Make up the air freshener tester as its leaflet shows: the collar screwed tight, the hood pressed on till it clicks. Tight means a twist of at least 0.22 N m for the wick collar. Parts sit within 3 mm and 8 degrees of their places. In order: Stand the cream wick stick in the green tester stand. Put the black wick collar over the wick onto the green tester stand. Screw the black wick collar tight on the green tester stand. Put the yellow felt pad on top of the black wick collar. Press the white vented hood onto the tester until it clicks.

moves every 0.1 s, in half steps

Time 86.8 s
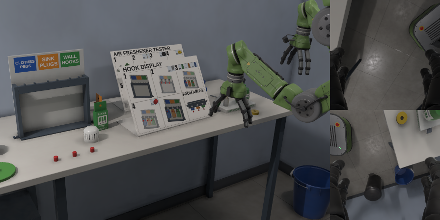C522 R648613670493600503472495596126t518426647i518574647m482574647r482426647e686583606 L565642587499600507583505444126t518574647i518426647m482426647r482574647e618608533

R503498498 L502498499
B502500502
B508501506
B517502513
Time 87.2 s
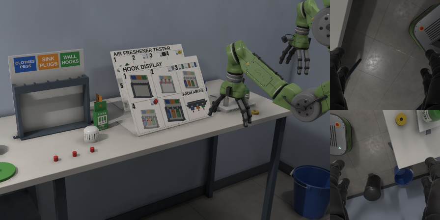C522 R646613671493600504471494595126t518426647i518574647m482574647r482426647e686583608 L564642587499600507584505445126t518574647i518426647m482426647r482574647e618608534

B526504520
B534505526
B540506531
L500502503 B546506536
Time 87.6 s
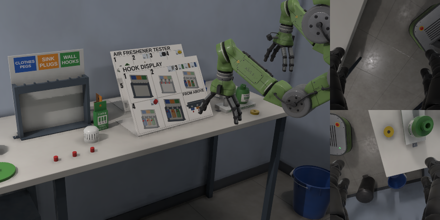C522 R629613682493600503463495593126t518426647i518574647m482574647r482426647e675583621 L554642593498600507588505452126t518574647i518426647m482426647r482574647e613608542

B550507540
B553508542
B554509543
B554509543
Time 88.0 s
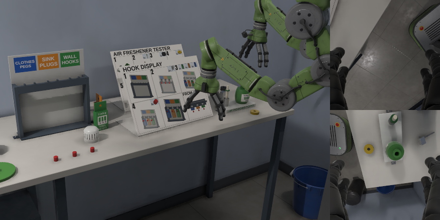C522 R602613697492600502452495588126t518426647i518574647m482574647r482426647e656583640 L539642598497600506593505463126t518574647i518426647m482426647r482574647e603608555

B553508542
B550507539
B546507536
B541506532
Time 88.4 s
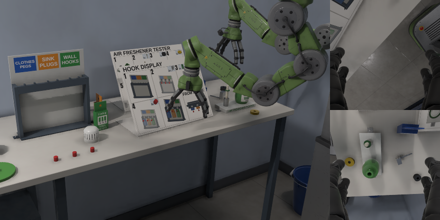C522 R576614707492600501443495582126t518426647i518574647m482574647r482426647e635583657 L524643602497600506596505474126t518574647i518426647m482426647r482574647e593608567

B535505527
B527504521
B518503514
B509501508
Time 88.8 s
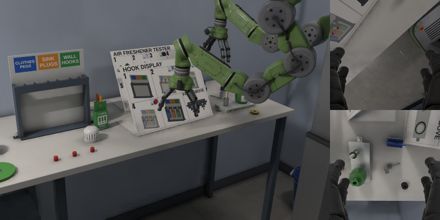C522 R562614711492600500439495579126t518426647i518574647m482574647r482426647e622583665 L516643604497600506598504479126t518574647i518426647m482426647r482574647e586608572

hold
hold
hold
hold
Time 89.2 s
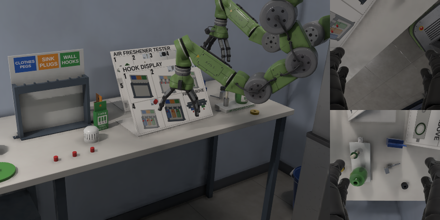C522 R563613710492600501438495579126t518426647i518574647m482574647r482426647e622583666 L517642603496600506598505479126t518574647i518426647m482426647r482574647e586608573

hold
hold
hold
hold
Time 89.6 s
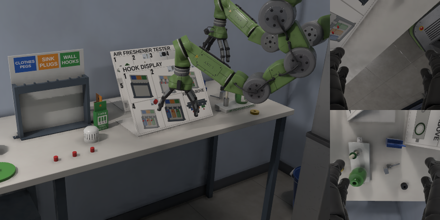C522 R562613711492600500438495579126t518426647i518574647m482574647r482426647e622583666 L516643603497600506598505479126t518574647i518426647m482426647r482574647e586608573

hold
R508498494503484500500t500503500i500497500m500497500r500503500
R508502494507466500500t500509500i500491500m500491500r500509500
R510504493509452499500t500512500i500488500m500488500r500512500
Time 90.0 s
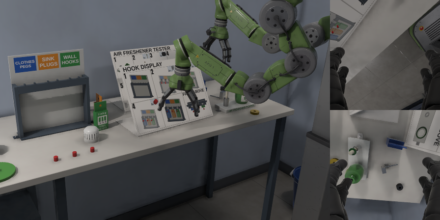C522 R563614710492600502427493568118t518433647i518567647m482567647r482433647e622584665 L516642603496600506598505479126t518574647i518426647m482426647r482574647e586608573

R510504490512444499500t500510500i500489500m500489500r500511500
R512506489512438499500t500507500i500489500m500489500r500511500
R513506488513436498500t500505500i500489500m500489500r500511500
R513504488513436498500t500505500i500489500m500489500r500511500
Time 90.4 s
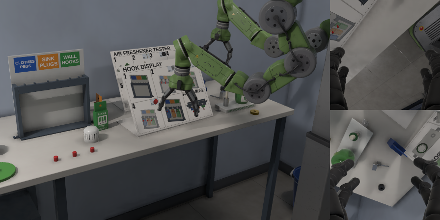C522 R564615709491599507407489534097t518442647i518555647m482555647r482445647e624588662 L516643603497600506598505479126t518574647i518426647m482426647r482574647e586608573

R512506489513436498500t500506500i500489500m500489500r500511500
R513506491514436495500t500507500i500489500m500489500r500511500
R513506491514436495500t500508500i500489500m500489500r500511500
R512506489516436495500t500509500i500489500m500489500r500511500
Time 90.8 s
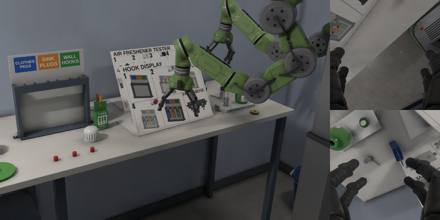C522 R566617707489599513402491482073t518451647i518540647m482540647r482460647e627591658 L516642603497600506598505479126t518574647i518426647m482426647r482574647e586608573

R512508489516434495500t500509500i500488500m500488500r500512500
R512506489515436494500t500509500i500489500m500489500r500511500
R512506489515436494500t500509500i500494500m500494500r500506500
R512506489517436493500t500512500i500496500m500496500r500504500
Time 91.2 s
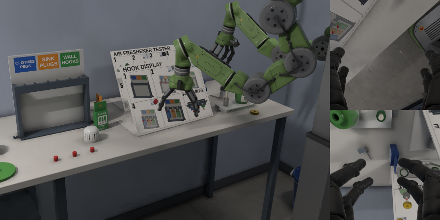C522 R568618705485597518421499439050t518463647i518529647m482529647r482471647e631596654 L516642603497600506598505479126t518574647i518426647m482426647r482574647e586608573

R513506491519436491500t500503499i500494498m500494498r500506498
R512506489520438493500t500513496i500478493m500478493r500522493
R512506489520438493500t500504500i500500499m500500499r500500499
R512508489519438491500t500509498i500492498m500492498r500508498
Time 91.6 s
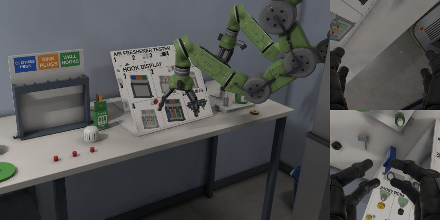C522 R570620703481595523451512414027t518474645i518517643m482517643r482483643e635600650 L516642603497600506598505479126t518574647i518426647m482426647r482574647e586608573

R513506491520438490500t500499502i500511503m500511503r500489503
R513508491523438491500
R513506491523438491500
R512508489525440490500
